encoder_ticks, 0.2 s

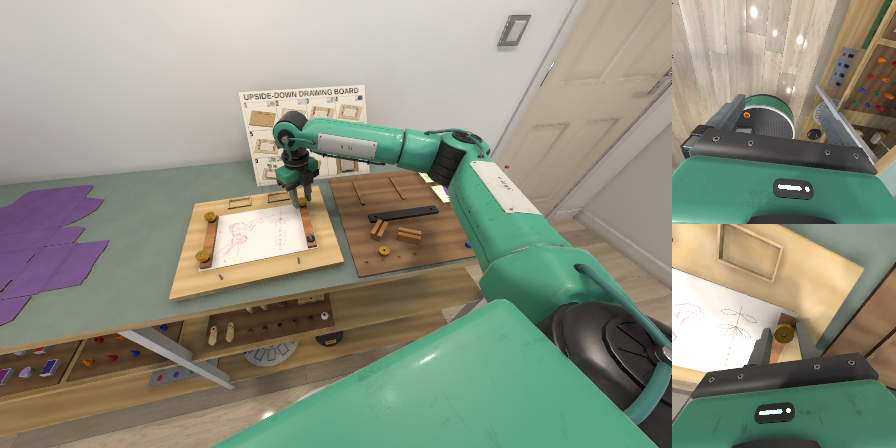R joints 87 31 -84 88 -93 94 -145, 644 -141 55, 0 0 -100, 38 -93 0, 36. L joints 98 130 -93 128 -91 95 -103, 200 603 44, 0 -1 -100, 98 -19 0, 110. Torso joints 493. Base. Head -23 46. Camera 127 -30 486, 64 -28 -72, -39 -92 0
3039,2401,1091,3049,994,3123,394,36,3158,3528,990,3500,1008,3130,873,110,493,0,0,2048,1785,2568

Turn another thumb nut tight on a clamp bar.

3039,2400,1090,3047,994,3122,305,3,3158,3528,990,3500,1008,3130,873,110,493,0,0,2048,1785,2568
